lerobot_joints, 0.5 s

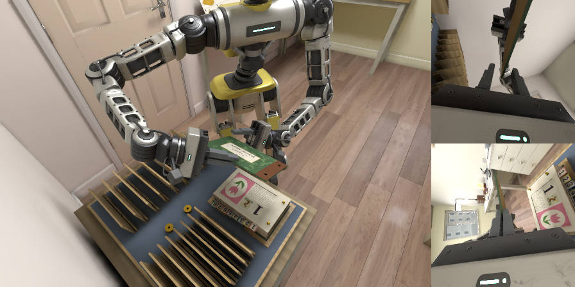R joints 63 74 -74 96 -26 53 -17, 466 -231 222, 25 91 -33, 26 -40 -88, 3. L joints 20 8 -63 85 -10 34 -65, 344 -186 166, 17 -88 44, -26 39 88, 36. Torso joints 386. Base. Camera 804 -340 642, -69 14 -71, 28 96 -7
{"right_j1.pos": 63.1, "right_j2.pos": 74.2, "right_j3.pos": -73.5, "right_j4.pos": 95.6, "right_j5.pos": -26.0, "right_j6.pos": 52.8, "right_j7.pos": -16.9, "right_grip.pos": 3, "left_j1.pos": 20.4, "left_j2.pos": 7.5, "left_j3.pos": -63.4, "left_j4.pos": 84.9, "left_j5.pos": -9.8, "left_j6.pos": 33.7, "left_j7.pos": -65.1, "left_grip.pos": 33, "t1.pos": 385.6, "forward.pos": 0.0, "left.pos": 0.0, "turn_left.pos": 0.0}

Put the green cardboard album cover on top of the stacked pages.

{"right_j1.pos": 63.1, "right_j2.pos": 74.2, "right_j3.pos": -73.5, "right_j4.pos": 95.5, "right_j5.pos": -25.9, "right_j6.pos": 52.8, "right_j7.pos": -17.0, "right_grip.pos": 0, "left_j1.pos": 20.9, "left_j2.pos": 6.5, "left_j3.pos": -63.5, "left_j4.pos": 84.6, "left_j5.pos": -10.0, "left_j6.pos": 32.7, "left_j7.pos": -64.9, "left_grip.pos": 0, "t1.pos": 385.6, "forward.pos": 0.0, "left.pos": 0.0, "turn_left.pos": 0.0}
